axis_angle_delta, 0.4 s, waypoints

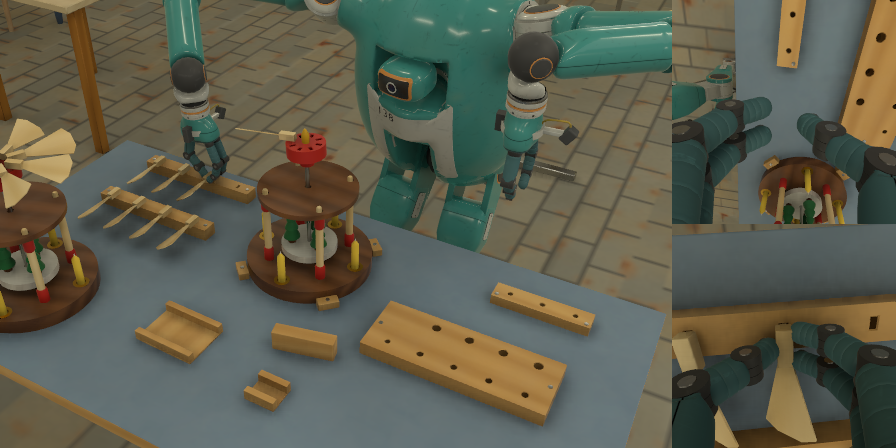R 358 -371 803, -3 7 -100, -4 100 7, 6, tips 0 -11 143, 12 12 146, -12 12 145. L 369 315 1019, -9 -2 -100, 99 10 -9, 18, tips 0 18 145, 12 -17 146, -12 -16 146. Base. Camera 1414 628 1709, -68 -43 -59, -53 85 0

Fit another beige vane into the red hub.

right position: 0.3 1.4 5.0; rotation: 0.04 -0.08 1.00 7.6; gripper: 0.0; thumb: 0.0 1.5 -0.8; index: 0.0 -1.4 -0.6; middle: 0.0 -1.4 -0.5
left position: -0.1 0.1 0.0; rotation: 0.13 0.69 -0.71 0.6; gripper: 1.7; thumb: 0.0 0.0 0.0; index: 0.0 0.0 0.0; middle: 0.0 0.0 0.0
